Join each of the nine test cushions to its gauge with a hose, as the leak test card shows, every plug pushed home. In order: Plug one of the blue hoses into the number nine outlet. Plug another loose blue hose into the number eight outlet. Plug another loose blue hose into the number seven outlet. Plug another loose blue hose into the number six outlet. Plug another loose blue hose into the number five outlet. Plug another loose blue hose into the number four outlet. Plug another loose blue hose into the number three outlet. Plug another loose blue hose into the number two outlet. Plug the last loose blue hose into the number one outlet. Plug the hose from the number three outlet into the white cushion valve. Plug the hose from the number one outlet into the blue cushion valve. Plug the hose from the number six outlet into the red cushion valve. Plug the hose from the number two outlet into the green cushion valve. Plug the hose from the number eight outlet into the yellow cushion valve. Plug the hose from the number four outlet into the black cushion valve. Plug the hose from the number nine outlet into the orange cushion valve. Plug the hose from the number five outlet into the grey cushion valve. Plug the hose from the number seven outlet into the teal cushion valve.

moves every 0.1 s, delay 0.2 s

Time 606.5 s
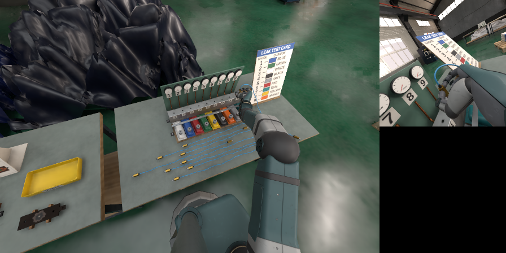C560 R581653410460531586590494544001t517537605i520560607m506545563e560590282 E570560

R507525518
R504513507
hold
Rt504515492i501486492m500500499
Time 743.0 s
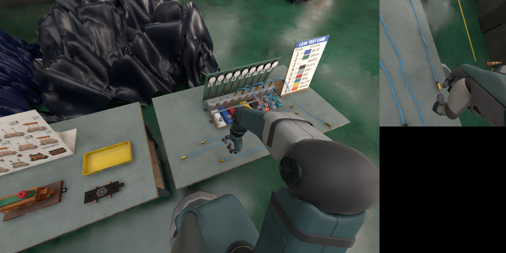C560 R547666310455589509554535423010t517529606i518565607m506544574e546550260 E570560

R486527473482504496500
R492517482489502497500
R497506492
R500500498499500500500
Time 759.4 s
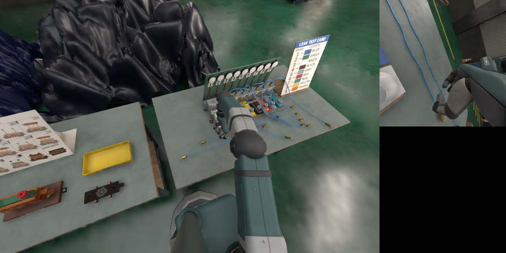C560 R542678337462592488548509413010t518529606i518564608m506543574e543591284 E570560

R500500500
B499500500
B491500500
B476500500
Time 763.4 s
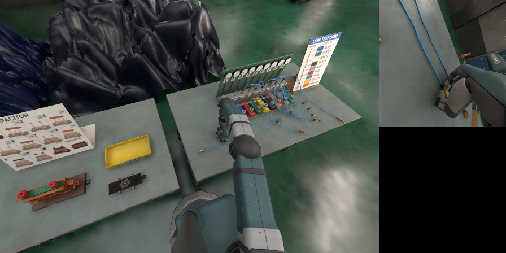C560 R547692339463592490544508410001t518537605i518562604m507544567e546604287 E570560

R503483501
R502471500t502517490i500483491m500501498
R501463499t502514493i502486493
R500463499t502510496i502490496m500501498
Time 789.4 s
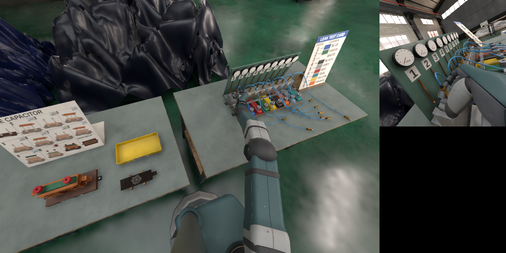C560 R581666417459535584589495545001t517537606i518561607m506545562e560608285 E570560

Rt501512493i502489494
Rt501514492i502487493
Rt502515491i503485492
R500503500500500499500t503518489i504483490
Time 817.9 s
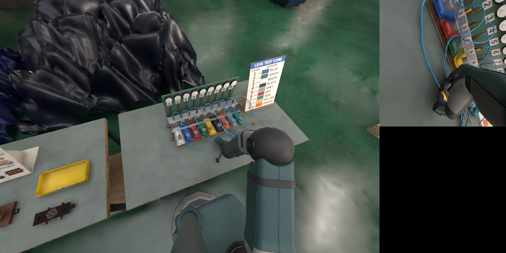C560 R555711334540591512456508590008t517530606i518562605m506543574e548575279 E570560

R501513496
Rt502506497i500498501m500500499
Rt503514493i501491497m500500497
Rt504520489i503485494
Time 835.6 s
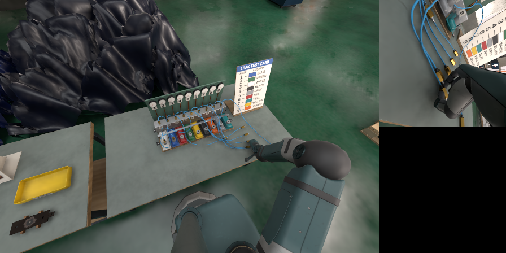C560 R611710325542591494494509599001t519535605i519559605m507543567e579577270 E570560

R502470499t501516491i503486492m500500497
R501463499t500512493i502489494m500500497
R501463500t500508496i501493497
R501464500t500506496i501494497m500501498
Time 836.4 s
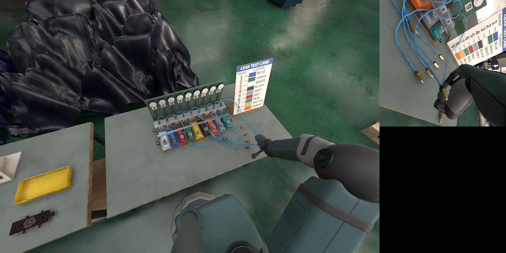C560 R612688324542591494494510599002t518535605i518559606m507545562e574559261 E570560

hold
hold
R487491501505505503500
R475481502511510507500
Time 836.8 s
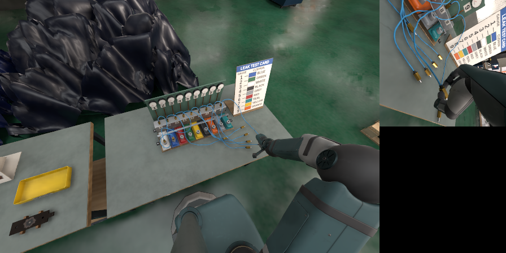C560 R612687324542591493494510599002t518535605i518559606m507545563e574559260 E570560

R468476502513512509500
R467477502513511510500t501509496i502492496
R466479502513510511500t501511495i502490495
R464481503513509512500t501510495
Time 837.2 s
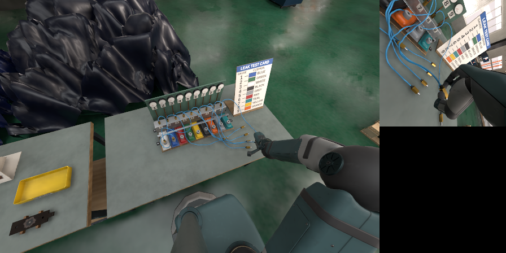C560 R600679325531595504508493599002t518535605i519559606m507545563e567552256 E570560

R461483503513508513500t501511494i501490494
R458485503513507513500t501513493i502488493
R455488503513506514500t502515492i503487492
R451491504513505515500t502517491i503485491
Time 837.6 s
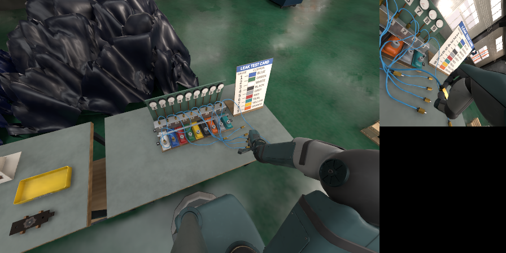C560 R584672326515597519523478595002t518535605i518558606m507545563e560547253 E570560

R448495504512503516500t502517490i504484490
R446497505512502516500t502519489i504482489
R445499505511501517500
R445499504510500518500
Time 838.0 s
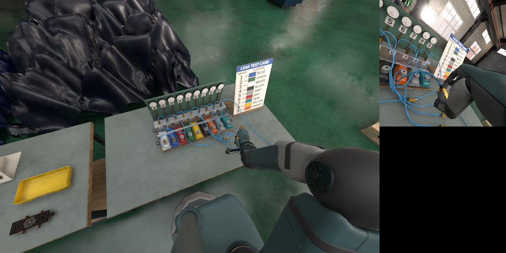C560 R563669329496593536534468588001t519535605i518558606m507545563e553546254 E570560

R445500504509499518500
R446500505509499518500
R447500505508498519500
R447499505508498519500
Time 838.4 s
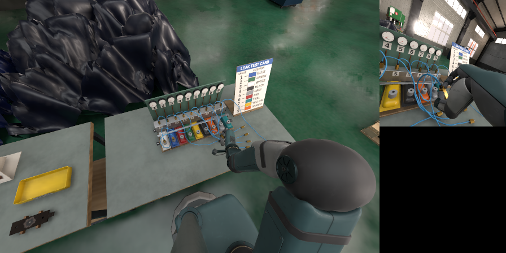C560 R540668331473584548542466584001t519535606i518558607m507545563e544550260 E570560

R448500504507497519500
R449500504506497519500
R450500505504497520500
R450500505504497520500
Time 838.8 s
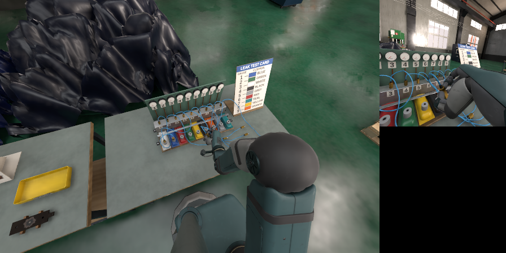C560 R518667333451568554548470582001t519535606i518558607m507545563e535556265 E570560

R451500505503496520500
R452503505502496519500
R455510508502496518500
R460519511502496515500
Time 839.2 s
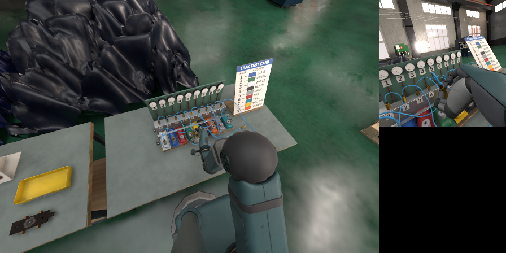C560 R498667336431549553551481584001t519535606i518558607m507545563e525562269 E570560

R472529513501498509500
R485535514500499504500
R492537514
R495535513500500500500
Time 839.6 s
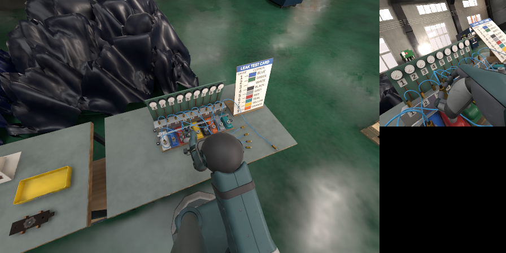C560 R485677341423538551551488585001t519535606i518558607m507545563e517577275 E570560

R498522508
R500508503
Rt501517491i504483489
Rt501513494i503486491m500501499
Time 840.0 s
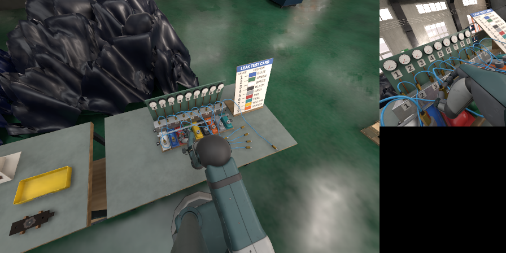C560 R483687344423537551550488585001t519535606i518558607m507545563e516587279 E570560

R501500500t500509497i502490494
Rt500508497i502491495
hold
R501500500
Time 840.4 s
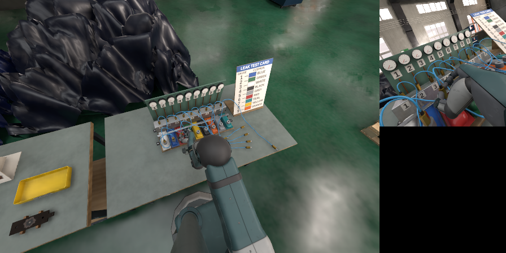C560 R484687345423538551550488585003t519534606i519558607m507546562e516587279 E570560

hold
hold
hold
R500503499
R500506499499500501500
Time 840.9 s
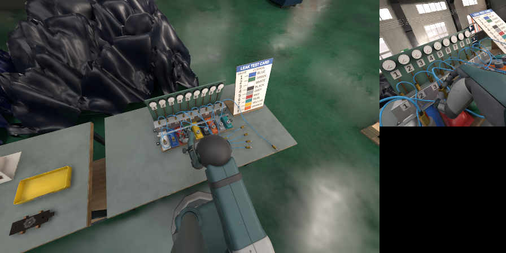C560 R484687345423538551551488585003t518534607i519558607m507546562e516587279 E570560

R500507499
R500506499
R500505499
R500505500
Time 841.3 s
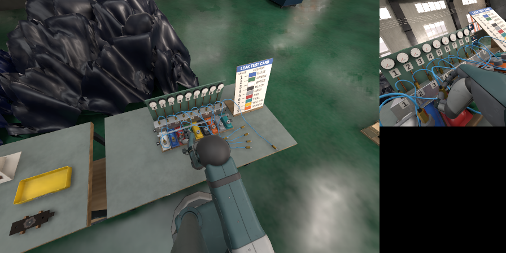C560 R484690344423537551551489585003t518534607i519558607m507546562e515589279 E570560

hold
Rt501511495i502489493m500499501
Rt501513494i502488492
Rt501515492i501486491
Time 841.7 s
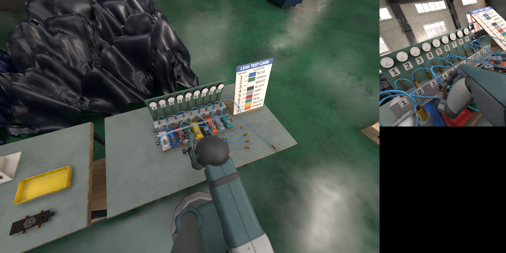C560 R484691344423537551551489585002t519534606i521558606m507545562e515590280 E570560

Rt501517491i501484490
R500502500502500499500t502520489i502482487
R500504501505499497500
R500508500507499496500
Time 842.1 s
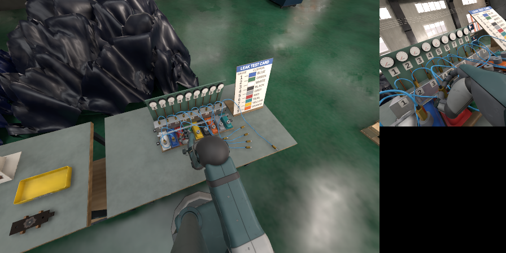C560 R484691345423537552550486585001t519535606i519558606m507545563e515591280 E570560

R500511499505499497500
R500511499504499498500
R501513499503500498500
R501514500502500498500
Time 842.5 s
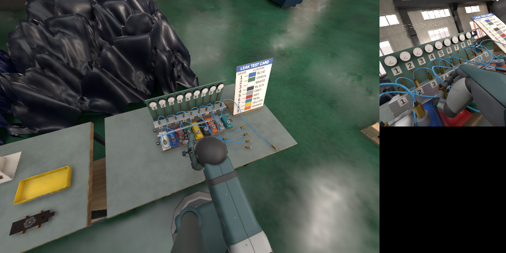C560 R484693345424536553549478585001t522536605i518558606m507545563e515596281 E570560

R500512499t498518489i504482490
hold
hold
R500504500
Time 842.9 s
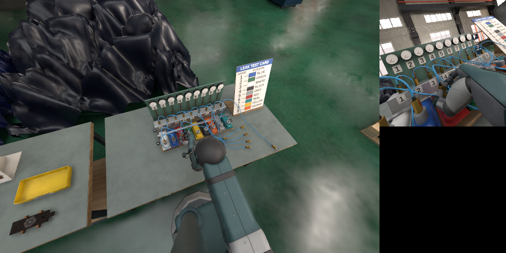C560 R484694345424536554548475584000t523537605i518559607m507545563e515598282 E570560

R501500500t498514492i503486492
Rt499505498i501495498
Rt500499500i500501500
Rt500497500i499503500
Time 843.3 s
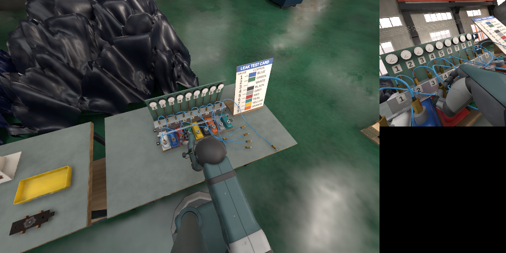C560 R484694345424537554548476584001t523536605i518559607m507545563e515597281 E570560

Rt500495499i500505499
Rt496493501i499506500m500499505
Rt495493501m500499506
R500499500t495497501m500500506
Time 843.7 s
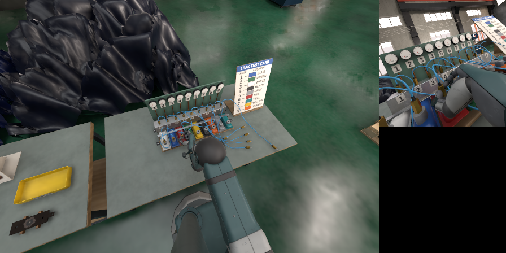C560 R484694344424537554548476584009t523531605i518564607m507544564e515597281 E570560

R502498499m499500506
R512495491500502500500m499500505
R523489483500503500500m500500504
R530478480500504497500
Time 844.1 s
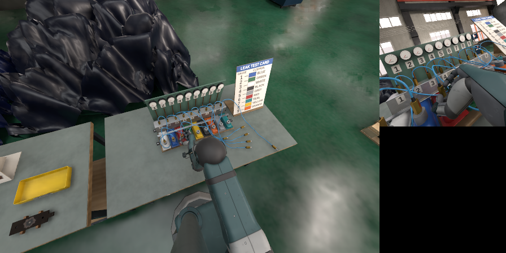C560 R486693343425537555549476584012t518528606i517566608m506544572e516596281 E570560

R531469481499504493500
R529472487498503488500
R525481492498502484500
R521489496497500481500
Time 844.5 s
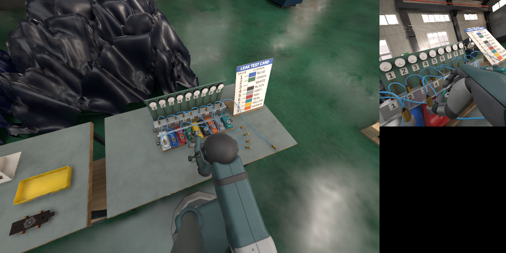C560 R499684336432544558551473581013t518528606i517566608m506544574e522583279 E570560

R520493498496499480500
R519495499496499481500
R519497499496498481500
R519499500495498481500
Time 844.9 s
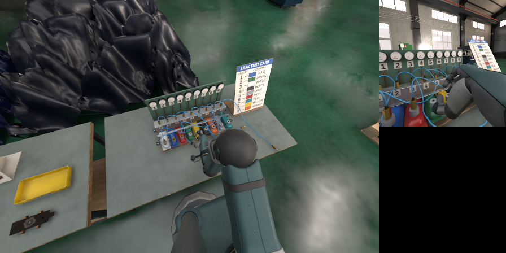C560 R509681335448566555541463584013t518528606i517566608m506544574e528572276 E570560

R519500500495497481500
R520501499495497482500
R519502499494496482500
R519503499493495482500
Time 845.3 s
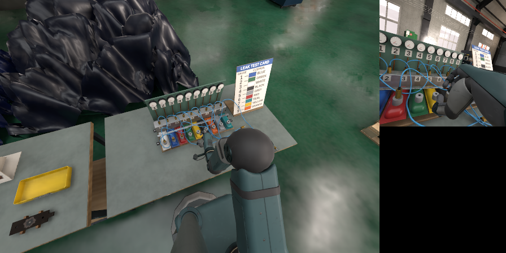C560 R516682334463579548528460587013t518528606i517566608m506544574e532565272 E570560

R520504499493495482500
R520504500494494482500
R520505500494494483500
R520505500493493483500
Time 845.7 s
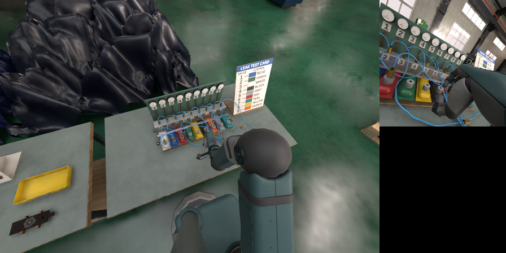C560 R525684334482591539511463592013t518528606i517566608m506544574e536561269 E570560

R519505499493493484500
R513502500495496490500
hold
R501500500
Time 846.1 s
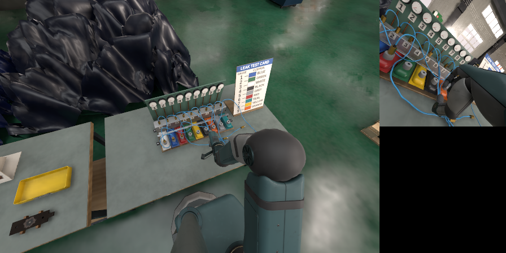C560 R532686333499595530496470595013t518528606i517566608m506544574e539559268 E570560

R500500499500500500500
hold
Rt513507503i499507504m500499504
R500500500t534522501i498529510m498509530
Rt545540490i502556503m497551551
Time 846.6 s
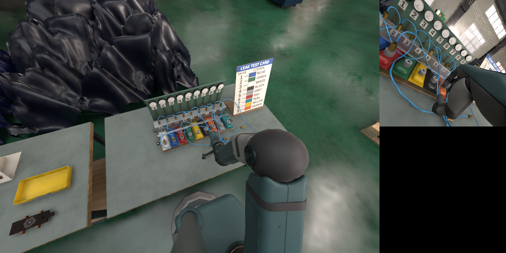C560 R533686333499596529496471596012t518528606i517567608m506544574e539559268 E570560

Rt534553475i509563486m498596530
Rt508554467i509539484m500593497
Rt490539474i507515489
Rt488520486i503506495m501518487
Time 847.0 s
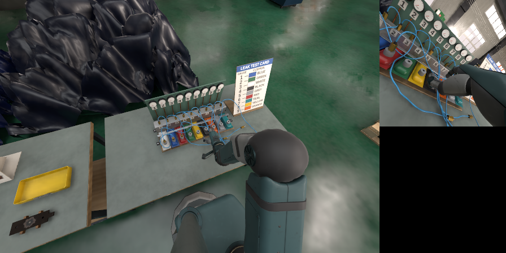C560 R533686333499596529496471596034t570575593i521631608m503616625e539559268 E570560

Rt493504499i499494507m500501500
Rt497486510i492464523m499458519
Rt490471515i491431526m500411503
Rt479459509i495427514m502407465
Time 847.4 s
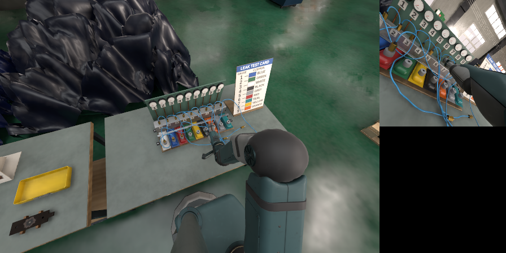C560 R533686333499596529496471596023t558602576i524635606m504645610e539559268 E570560

Rt468456496i500445500m503445453
Rt475468493i502471495
Rt487484495i500491498m501497491
Rt495495498i500497499m500499494
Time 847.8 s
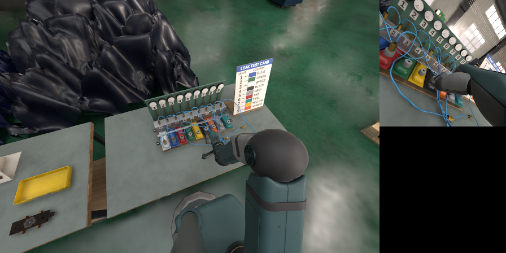C560 R533686333499596529496471596000t531555585i517554626m506545583e539559268 E570560

R500502501t498498498i500498500
R498515507t498498499
R496528513500499500500i500499500
R495534514
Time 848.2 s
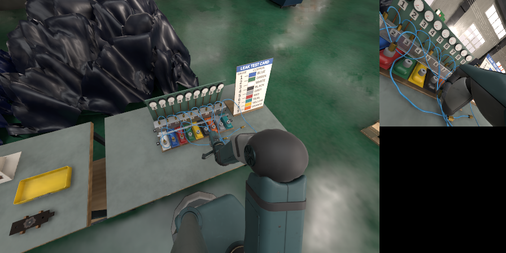C560 R533687334499596529496471596000t522545581i517549625m506543575e539561270 E570560

R496531511
R497525506
R499520502
R500517500
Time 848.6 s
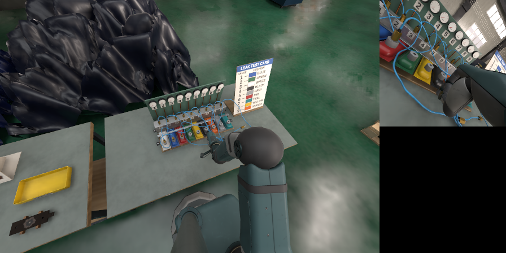C560 R531700339498596529495471596000t521544580i517548624m506543575e538573277 E570560

R500516499
R500510492
R500504485
R499500481500499500500
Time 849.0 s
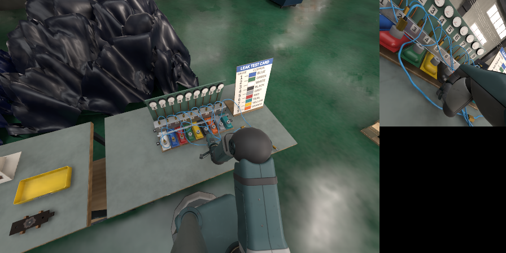C560 R531707339498596529495471596000t521544580i517548624m506543575e538578280 E570560

R497500481
R495501482500499500500
R494501483500498500500
R493501483500498500500
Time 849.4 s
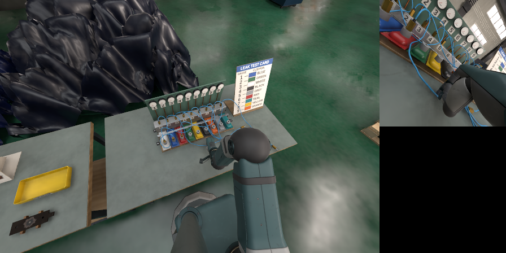C560 R530707331498596529494471595000t521544580i517548625m506543575e537577279 E570560

R492500483500498500500
R491500483500497500500
R490500484500497500500i500498499
R490501485499497500500i500499500
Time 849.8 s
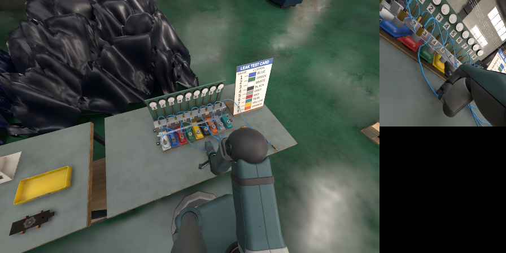C560 R527707324497595530491470595000t521544580i517549625m506543575e534577279 E570560

R489501485499497500500i500498499
R488501485500497500500
R488501485500497500500
R488501486500497500500i500499500
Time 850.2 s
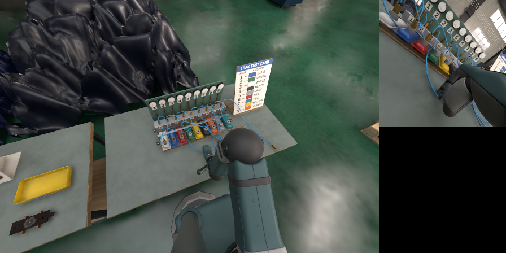C560 R523707318496596529487471595000t521544580i517548624m506543575e531577279 E570560

R487501486500496500500i500499500
R487501485500496500500i500498499
R487500486500496500500i500499500
R487500486499496500500
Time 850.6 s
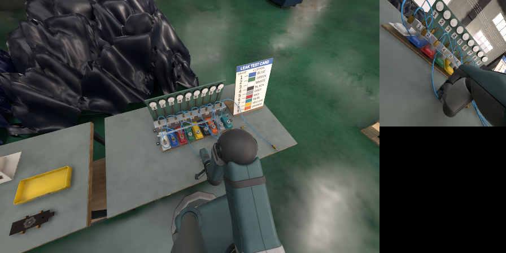C560 R518707312495595529482470594000t521544580i517548624m506543575e527578278 E570560

R488499487499497500500
R493491492
R499482498
R502472499i500501500
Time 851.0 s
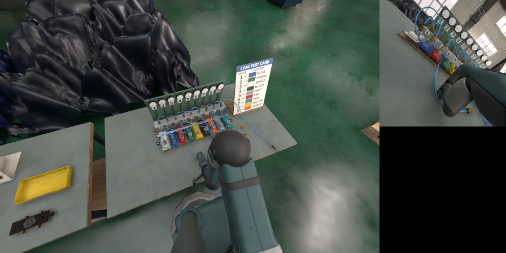C560 R513707307493596528478471593000t521544580i517548624m506543575e524576277 E570560

R501465496
R500461493i500501500
R500462492
R500475495
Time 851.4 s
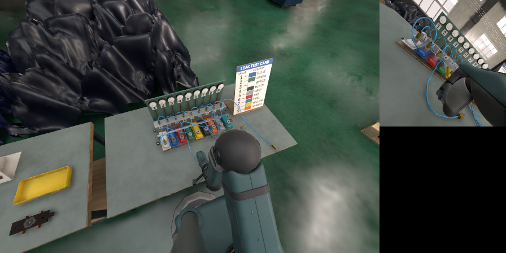C560 R513694306493596528478471593000t521544580i517548624m506543575e526562269 E570560

R500491498500500500500
hold
hold
Ri500498500
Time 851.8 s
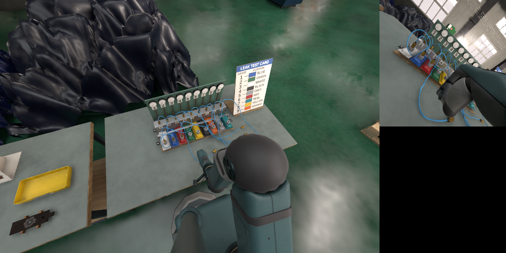C560 R513686304493596528478471593000t521544580i517548624m506543575e527556264 E570560

Rt500500508i499506502
Rt498492529i498526504
Rt496468542i498546502
Rt495449532i499547497
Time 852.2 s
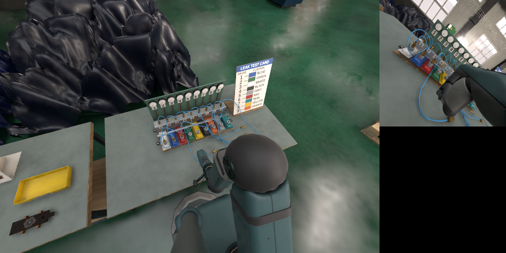C560 R513686304493596528478471593000t521544586i517552626m506543575e527556264 E570560

Rt496455514i500532495
Rt498473500
Rt499489498
hold
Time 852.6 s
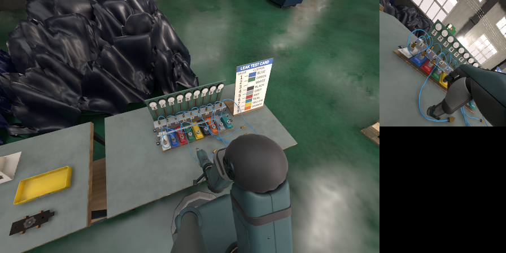C560 R513686304493596528478471593064t515494625i515603624m506543575e527556264 E570560

hold
hold
hold
hold
hold
